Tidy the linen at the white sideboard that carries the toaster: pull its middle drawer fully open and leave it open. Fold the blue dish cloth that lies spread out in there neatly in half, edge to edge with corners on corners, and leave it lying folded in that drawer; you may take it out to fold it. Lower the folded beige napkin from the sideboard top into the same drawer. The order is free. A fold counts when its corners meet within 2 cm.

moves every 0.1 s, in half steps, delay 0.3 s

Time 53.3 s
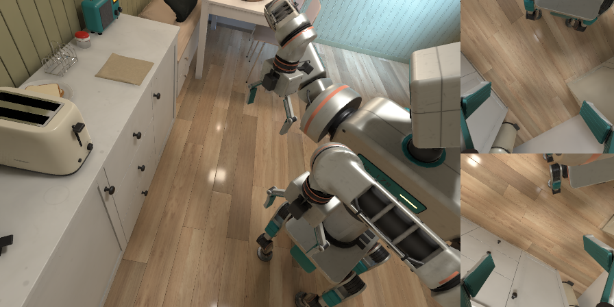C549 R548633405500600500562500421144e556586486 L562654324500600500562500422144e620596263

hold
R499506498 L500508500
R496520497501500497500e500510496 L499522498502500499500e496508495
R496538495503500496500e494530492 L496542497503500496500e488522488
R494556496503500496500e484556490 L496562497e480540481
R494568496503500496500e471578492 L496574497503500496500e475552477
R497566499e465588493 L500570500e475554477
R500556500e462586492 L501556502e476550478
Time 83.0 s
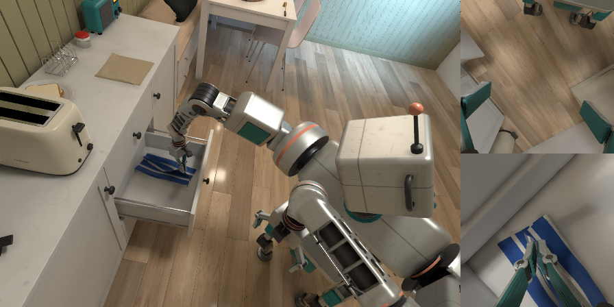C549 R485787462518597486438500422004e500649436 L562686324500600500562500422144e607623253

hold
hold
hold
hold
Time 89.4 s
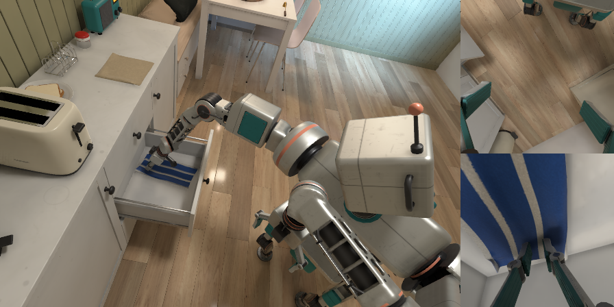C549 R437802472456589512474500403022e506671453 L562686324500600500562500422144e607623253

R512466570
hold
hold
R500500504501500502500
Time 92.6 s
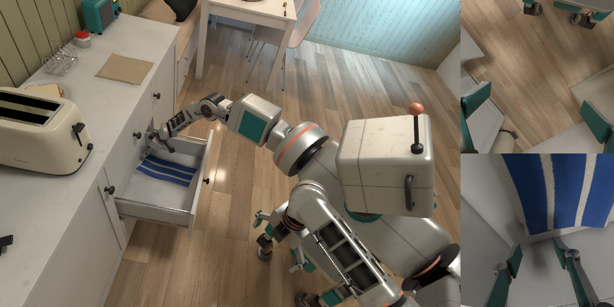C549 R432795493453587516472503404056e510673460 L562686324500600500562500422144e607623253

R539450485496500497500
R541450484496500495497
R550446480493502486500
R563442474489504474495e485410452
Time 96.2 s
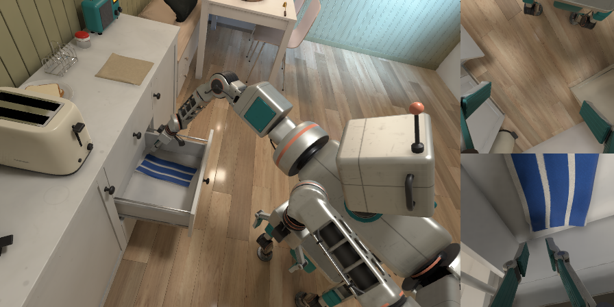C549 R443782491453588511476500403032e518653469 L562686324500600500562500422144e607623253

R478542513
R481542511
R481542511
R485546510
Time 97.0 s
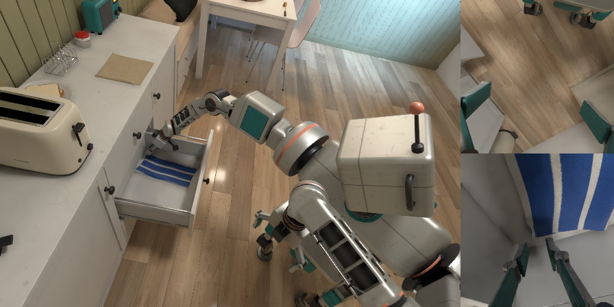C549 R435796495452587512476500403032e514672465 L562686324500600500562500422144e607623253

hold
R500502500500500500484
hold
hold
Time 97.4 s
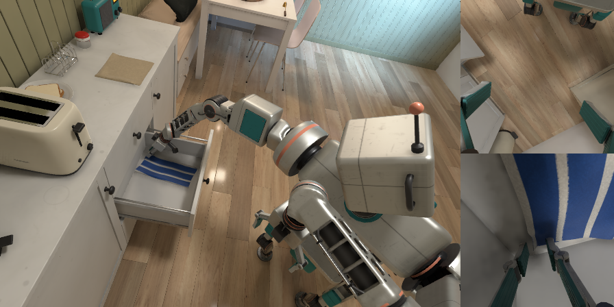C549 R435801495452587512476500403032e514679464 L562686324500600500562500422144e607623253

R500502500
hold
hold
R500500500500500500492
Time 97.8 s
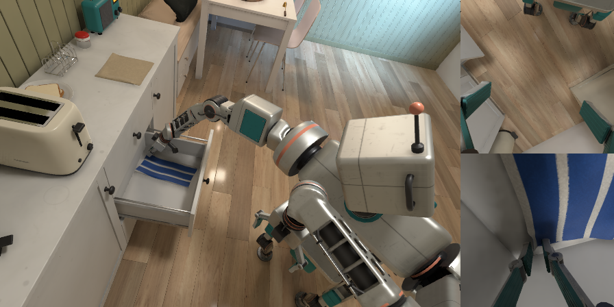C549 R434802495452587512475500403017e514680464 L562686324500600500562500422144e607623253

R497502499500500500492
R497502499500500500493
hold
hold
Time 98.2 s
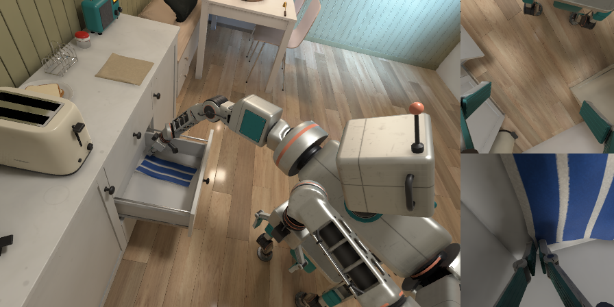C549 R434802495452587512476500403007e514680464 L562686324500600500562500422144e607623253

R500500500
R497494495
R493480486
R488468479
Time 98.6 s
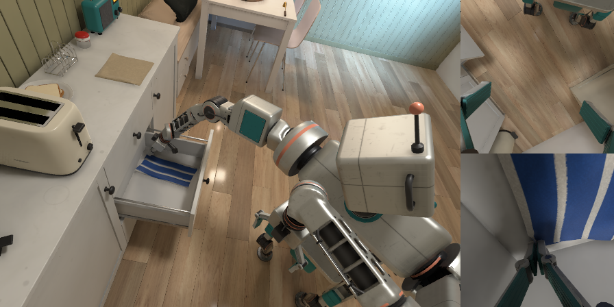C549 R434802495452587512476500403002e514680463 L562686324500600500562500422144e607623253

R484464477
R480466478
R476470483
R479476488
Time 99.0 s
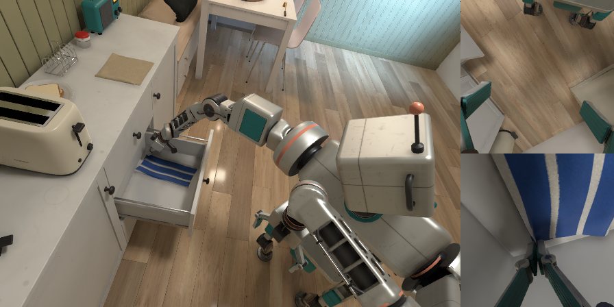C549 R433799493452587512476500403002e513677463 L562686324500600500562500422144e607623253

hold
R494494496
hold
hold
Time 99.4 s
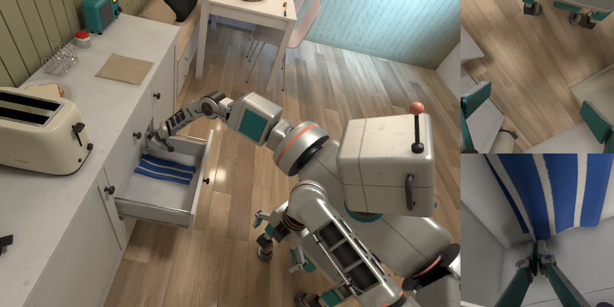C549 R429794490452587512476500403002e511673460 L562686324500600500562500422144e607623253

hold
R501518506
R502534513
R503548521
R503548521501500502520
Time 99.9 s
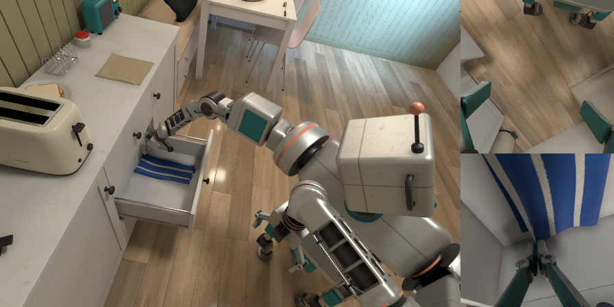C549 R429794490452587512476500403002e510672459 L562686324500600500562500422144e607623253

R503532516
R502516508
hold
R500498500
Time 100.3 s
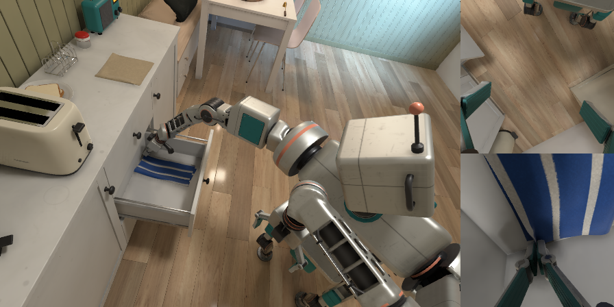C549 R429801493452587512475500403004e511680459 L562686324500600500562500422144e607623253

R500476500
R500454500
R499456480501500497500
R497480453505500496500
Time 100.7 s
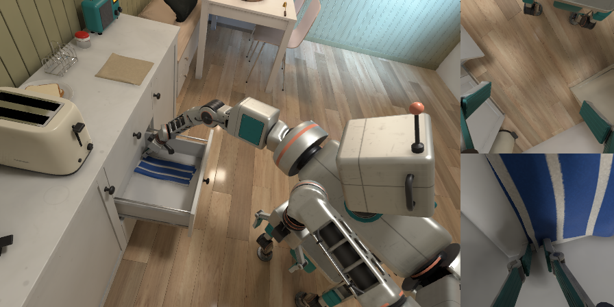C549 R430802493452587512475500403022e511683459 L562686324500600500562500422144e607623253

R493514445506500495500
R494538465
R497542490
R501534502501500497514
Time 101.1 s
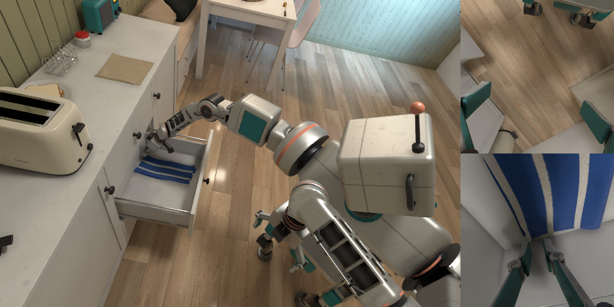C549 R429796489453587513476501403022e510675459 L562686324500600500562500422144e607623253

R503518505
R503506512500500500528
R507506514
R506506517500500500516
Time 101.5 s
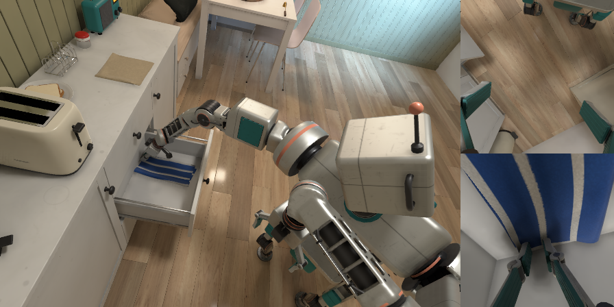C549 R429802486454588515476504403027e507680453 L562686324500600500562500422144e607623253

R506504522
R505504520
R504504518
R503502512
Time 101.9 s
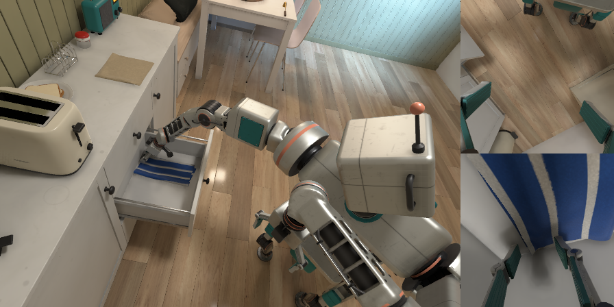C549 R429802489454587515475503403064e508681454 L562686324500600500562500422144e607623253

R503488505
R502470504502500499495
R506450499500500500500
R516442497
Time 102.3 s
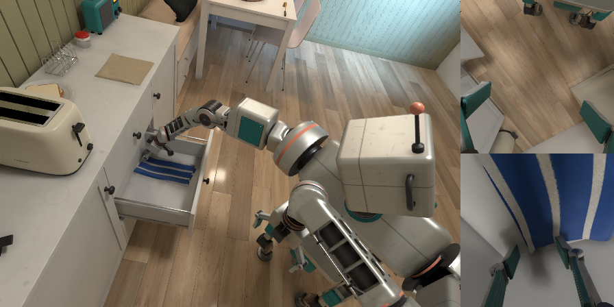C549 R430802491454588514476503403065e509682456 L562686324500600500562500422144e607623253

R528444493497500499500
R533446490496500500496
R537448489
R539448488
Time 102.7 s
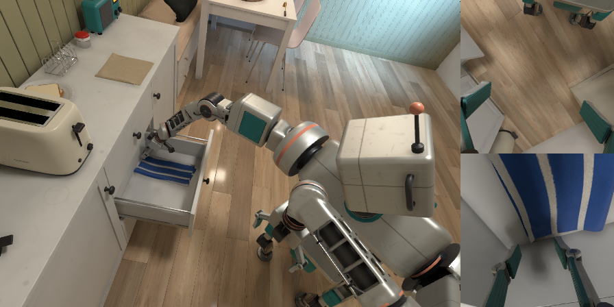C549 R431794491454587514476503403060e509673458 L562686324500600500562500422144e607623253

R539450485496500497500
R541448484496502495500
R552444479492502484500
R564440475490504471496
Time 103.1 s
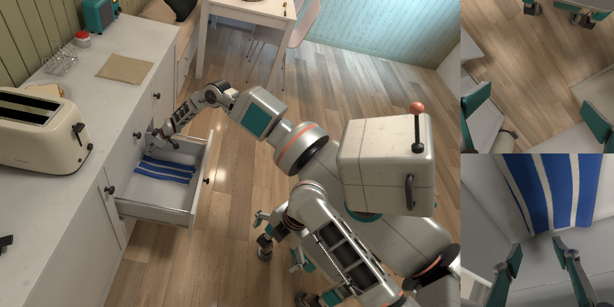C549 R437786489454588513476501403056e512660463 L562686324500600500562500422144e607623253

R574438470489506463500
R582438467489506459494e471416409
R585440465488506457500e475430412
R584440463487506455500e478442415
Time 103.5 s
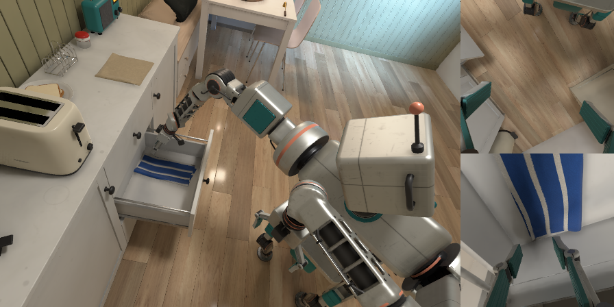C549 R446777485462592509475499403055e513647462 L562686324500600500562500422144e607623253

R586440462487506455500
R585442460487506455496
R585442460487506455500
R581444460488506457500
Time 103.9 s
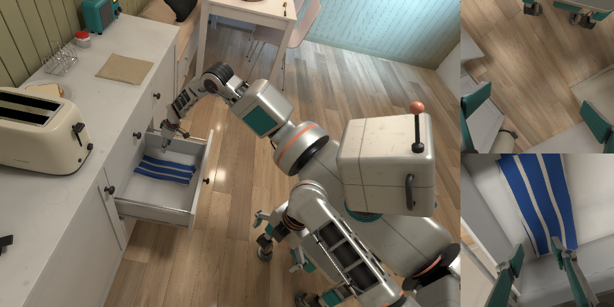C549 R460766480484599503471499404050e510634448 L562686324500600500562500422144e607623253

R559460471491504469500
R532478484495502480500
hold
R501500497
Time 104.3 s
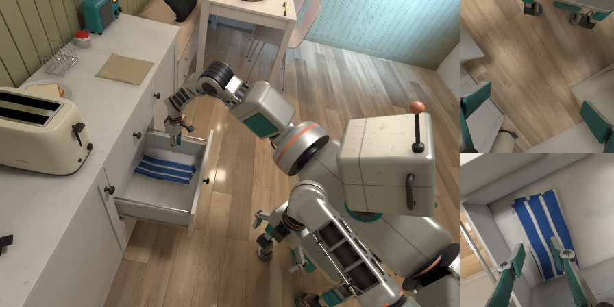C549 R474757474508600497467499405046e508628438 L562686324500600500562500422144e607623253

hold
hold
R520542510497492490493
R542580522496484478485
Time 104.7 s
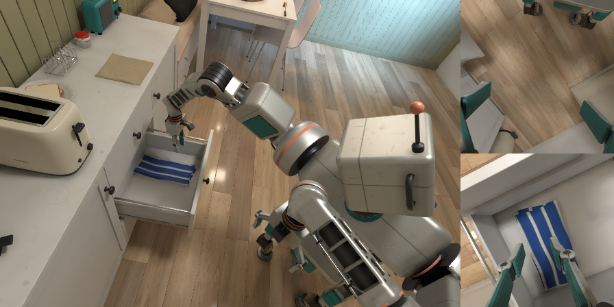C549 R477755473513599495467500406046e507627435 L562686324500600500562500422144e607623253

R560614531494478470500
R563622534493476468492
R566620534493476468500
R564620535492476470500e497638548
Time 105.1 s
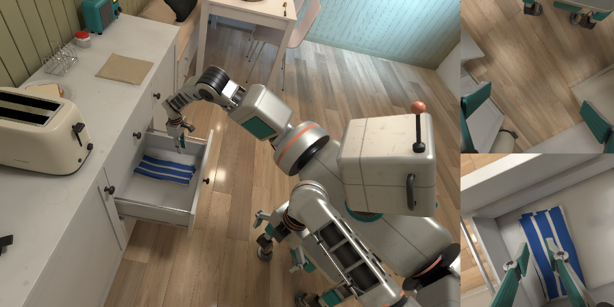C549 R481763474521598495472501404031e505633437 L562686324500600500562500422144e607623253

R561622534495482476500
R555620531497490486500
R539604521
R521582512500498500477
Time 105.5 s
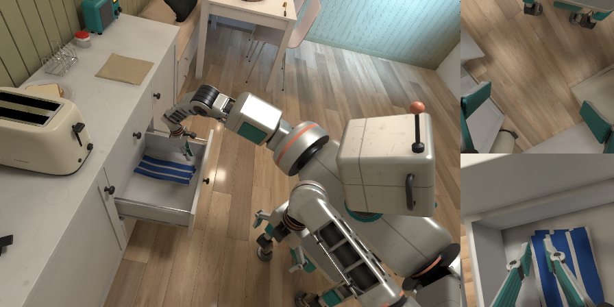C549 R491783480540591495486500401023e502656443 L562686324500600500562500422144e607623253

R509552505
R503528501
hold
R501502497
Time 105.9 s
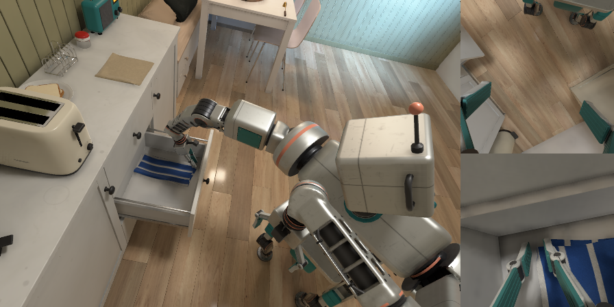C549 R497800483545589495489500401023e504674447 L562686324500600500562500422144e607623253

R505486493
R508472485500504500500
R512466479500510500500
R515470477500514500500
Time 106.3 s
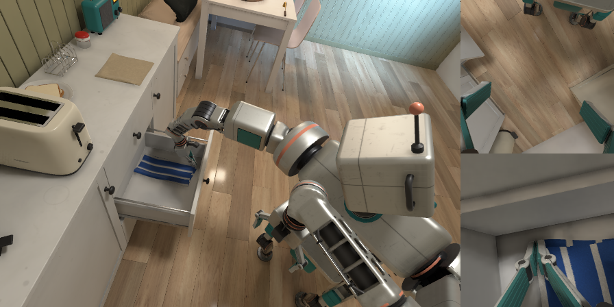C549 R498802483544590495489500401002e504677448 L562686324500600500562500422144e607623253

R514480482
hold
hold
R502500499499502498500
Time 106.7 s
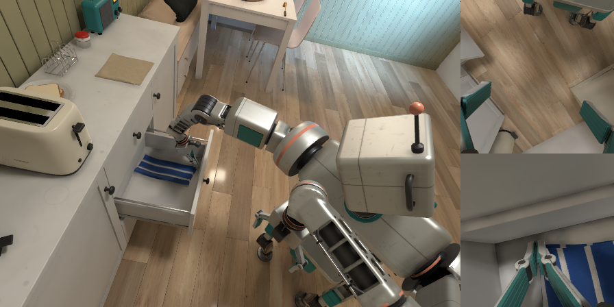C549 R500797480543590493484500401002e503670447 L562686324500600500562500422144e607623253

hold
hold
R500500500
hold
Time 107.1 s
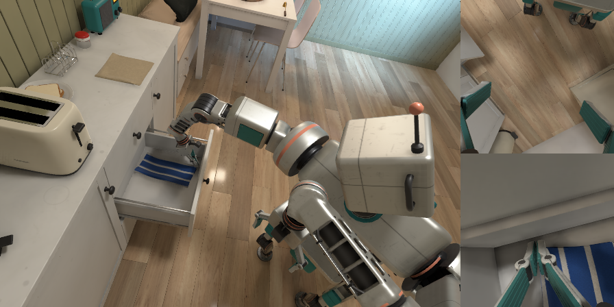C549 R501796479544590492482500402002e503668447 L562686324500600500562500422144e607623253

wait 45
R501510502
R501522502
R502530504
R502532504501500502520
R501522502
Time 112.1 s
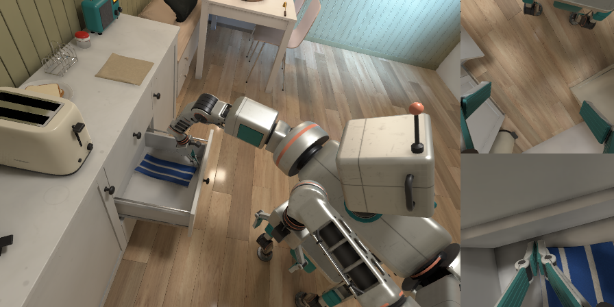C549 R501797479544589492482500402002e503669447 L562686324500600500562500422144e607623253

hold
hold
R500496500
R497470499
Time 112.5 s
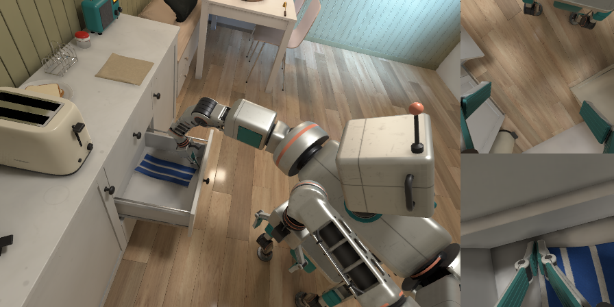C549 R501801479544589492482500402008e504674448 L562686324500600500562500422144e607623253

R492440497501500502506
R474410493502504508500
R456394488503508516506
R441386484506512522500
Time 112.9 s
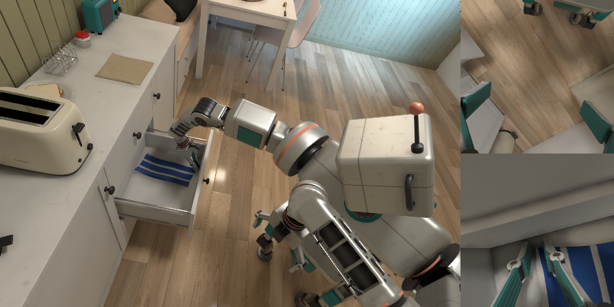C549 R501801479543590492482500402022e504673448 L562686324500600500562500422144e607623253

R433384482507514523506
R430382481507514523500
R430382481507514523507
R428382480506514526500
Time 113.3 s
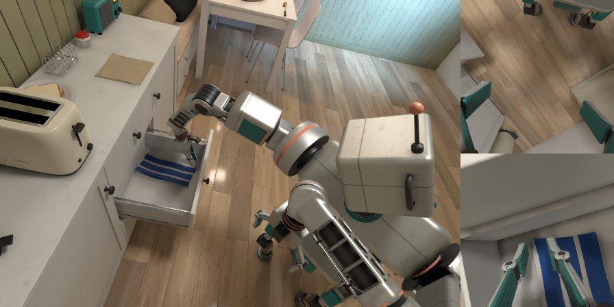C549 R495785477536593492479500402034e503655446 L562686324500600500562500422144e607623253

R432390480505512524500
R451422486504508518500
R474458493
hold
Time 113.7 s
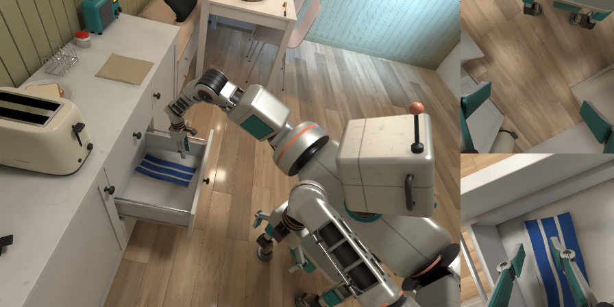C549 R483765474521598494471500404046e506635440 L562686324500600500562500422144e607623253

hold
hold
hold
R494454510503496512500
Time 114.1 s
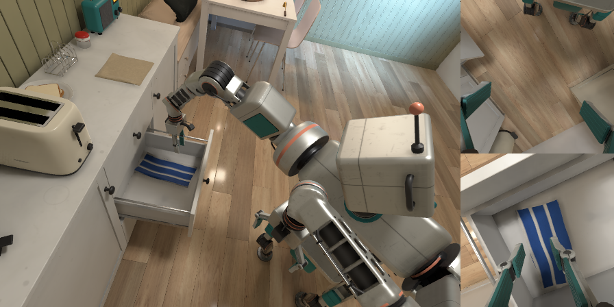C549 R477755473513599495467500406046e508627437 L562686324500600500562500422144e607623253

R489408519505490524500
R484370526509486536500
R485360528508484539500
R483362528510484538500
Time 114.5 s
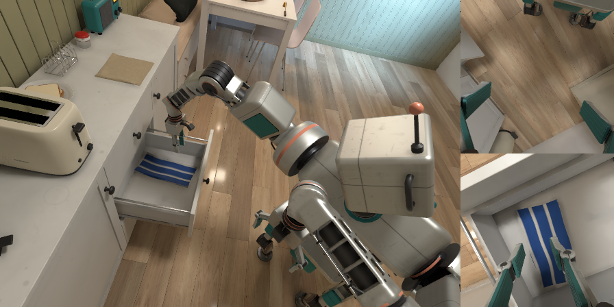C549 R477754473512599496468500405046e508626436 L562686324500600500562500422144e607623253

R481362529510486538500e610398520
R477366529510486538500e628412553
R472374529509486536500e647436591
R461380530508488534500e649462609
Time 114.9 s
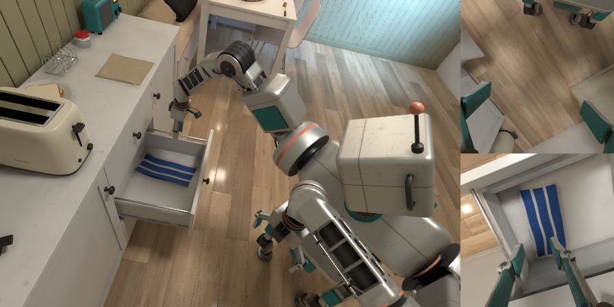C549 R474732477491600500476498403046e523606437 L562686324500600500562500422144e607623253

R450378534507490532500e633486604
R435376536506494530500e601500578
R426378541505496529500e562506550
R417386541504498527500e529508528
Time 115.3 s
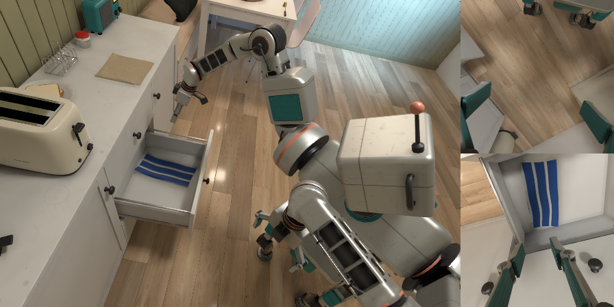C549 R469710482470595504485499401046e545593449 L562686324500600500562500422144e607623253

R410390540503500525500e504510518
R407394541503500525500
R404396540503500525500
R402398541503500525500
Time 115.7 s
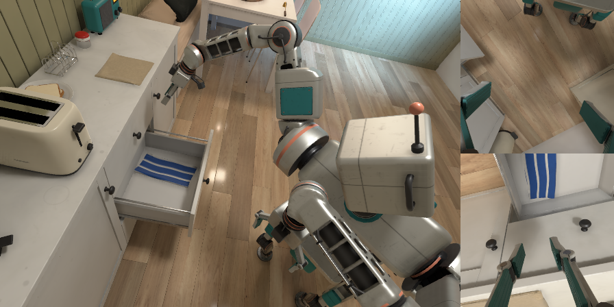C549 R458690488454589505488500401046e559594459 L562686324500600500562500422144e607623253

R402396541503500525500
R423416533503500521500
R454448520503500514500
hold
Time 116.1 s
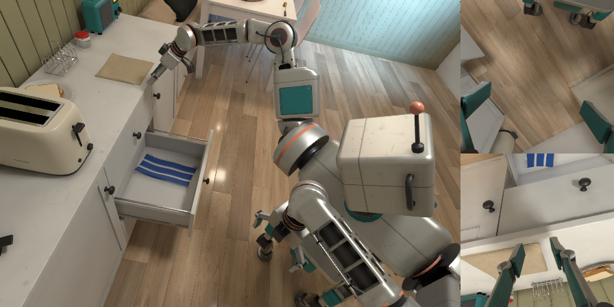C549 R442673495443582507488500401046e556597462 L562686324500600500562500422144e607623253

hold
hold
R494504501500502500500
R464524504500506500500
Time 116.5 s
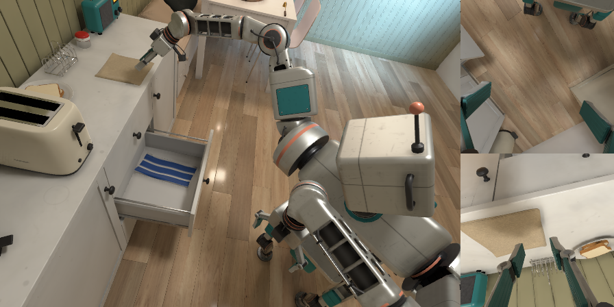C549 R432662499436576508488500401046e552599463 L562686324500600500562500422144e607623253

R428548508500512500500
R401570511499514498500
R390576512499516498500
R390576512500518500500
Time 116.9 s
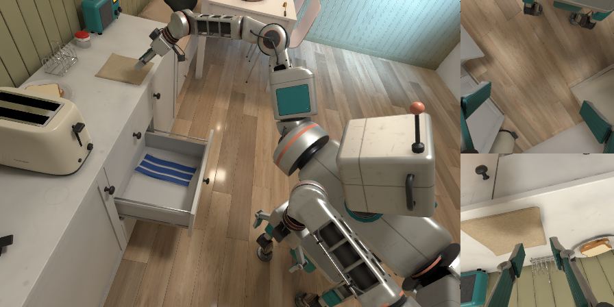C549 R431662499436576509487500401046e550600463 L562686324500600500562500422144e607623253

R396574511500518500500
R425570510
R457558508
R484534503
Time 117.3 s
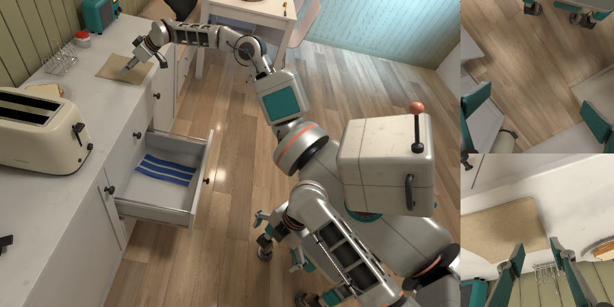C549 R414674501438577514478500402046e531612459 L562686324500600500562500422144e607623253

hold
R499508498501500502500
hold
R500506500
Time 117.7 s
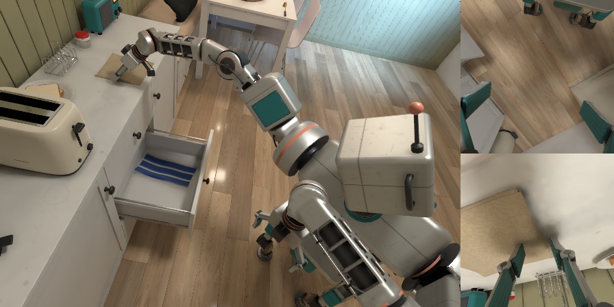C549 R404684502439577517473500404046e521623457 L562686324500600500562500422144e607623253

hold
R500506504497500499488
R502506508
R503506514499500498478
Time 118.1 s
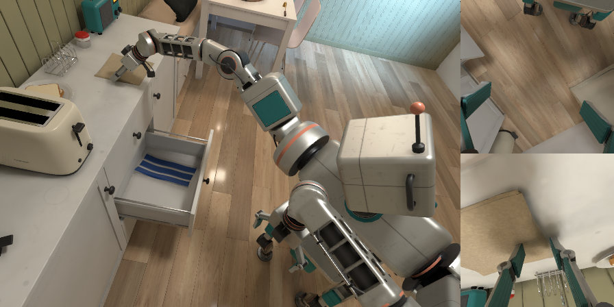C549 R404684502438577518473500404046e521622457 L562686324500600500562500422144e607623253

R504506513
R503506516500500500490
R504506518500500500490
R504508518498500501493
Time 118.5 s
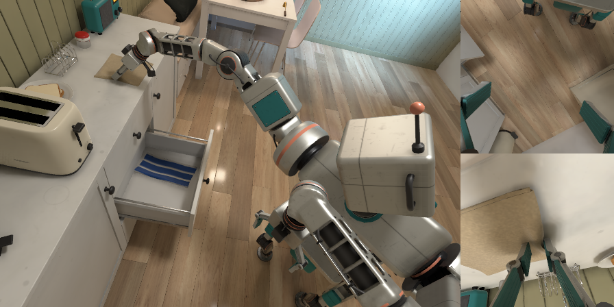C549 R404684504438577517473500404023e521623458 L562686324500600500562500422144e607623253

R504508518499500498494
R503506514
hold
R501504506
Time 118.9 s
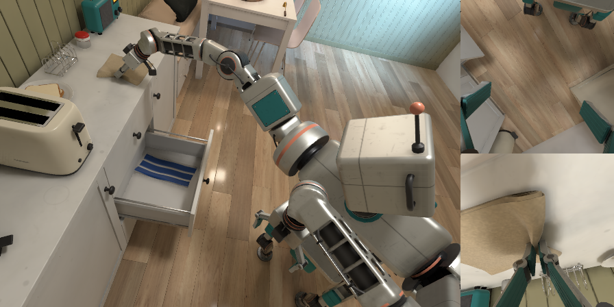C549 R405684506438576517473500404006e521624459 L562686324500600500562500422144e607623253

hold
R508486503
R523456502
R539426503e543444506
